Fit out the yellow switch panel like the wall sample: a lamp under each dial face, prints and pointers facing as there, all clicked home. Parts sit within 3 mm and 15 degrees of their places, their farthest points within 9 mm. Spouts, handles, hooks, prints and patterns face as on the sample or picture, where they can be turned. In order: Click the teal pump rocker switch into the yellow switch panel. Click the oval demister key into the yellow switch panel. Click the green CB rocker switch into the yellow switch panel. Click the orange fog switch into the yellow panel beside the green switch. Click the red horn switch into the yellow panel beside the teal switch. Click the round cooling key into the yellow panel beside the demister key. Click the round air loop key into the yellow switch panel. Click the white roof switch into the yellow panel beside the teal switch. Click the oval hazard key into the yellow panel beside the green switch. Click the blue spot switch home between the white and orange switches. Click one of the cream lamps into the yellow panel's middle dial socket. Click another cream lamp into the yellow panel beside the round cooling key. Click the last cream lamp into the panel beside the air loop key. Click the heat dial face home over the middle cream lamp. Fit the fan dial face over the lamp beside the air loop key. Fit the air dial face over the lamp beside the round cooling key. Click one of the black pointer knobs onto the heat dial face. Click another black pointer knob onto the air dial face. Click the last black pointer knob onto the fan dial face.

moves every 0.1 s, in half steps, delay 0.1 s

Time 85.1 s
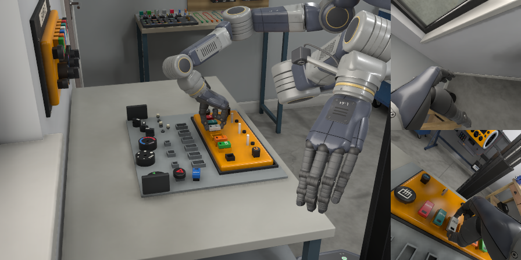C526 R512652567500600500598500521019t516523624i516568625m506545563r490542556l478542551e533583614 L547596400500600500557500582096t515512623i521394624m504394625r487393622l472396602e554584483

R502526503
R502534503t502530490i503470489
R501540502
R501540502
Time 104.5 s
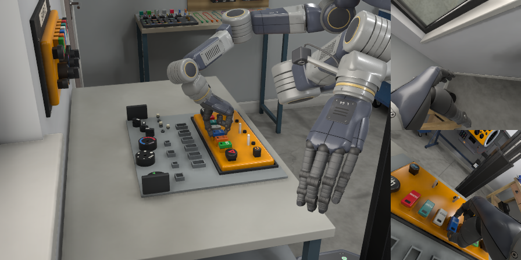C526 R515653558499600500598501522019t515523624i516567625m507545563r490543556l478542551e532584608 L547596400500600500557500582096t515512623i521394624m504394625r487393622l472396602e554584483

R501540504
R499540508
hold
hold
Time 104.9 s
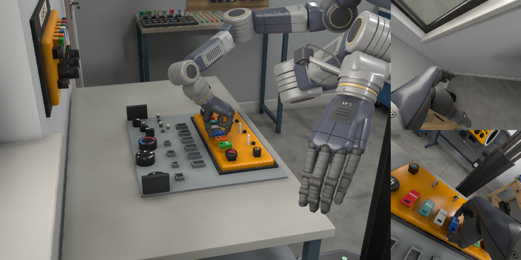C526 R516654558498600501598502522019t515521624i516566624m507545563r490543556l478542551e532584607 L548596400500600500557500582096t515512623i521394624m504394625r487393622l472396602e554584483

hold
R500520503
R500504503
R501496502
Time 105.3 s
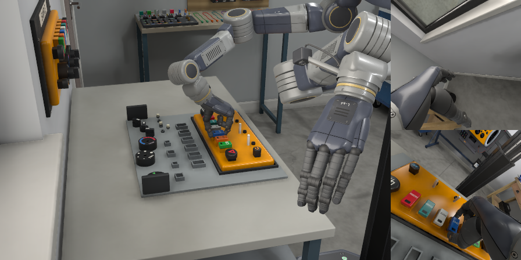C526 R515654558498600500597502522019t514522624i515566624m507545563r490543556l478542551e532584608 L547596400500600500557500582096t515512623i521394624m504394625r487393622l472396602e554584483

R501492502
R503492500
hold
hold
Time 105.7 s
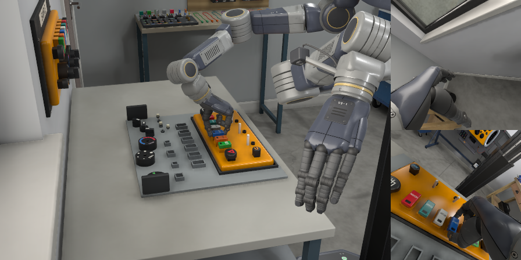C526 R515653558498600500597502522019t514522624i515567625m507545563r490543556l478542551e532584608 L547596400500600500557500582096t515512623i521394624m504394625r487393622l472396602e554584483

hold
R502500503t503523494i504477492
R502504503t501508499i501492498
Rt500499500i499501500
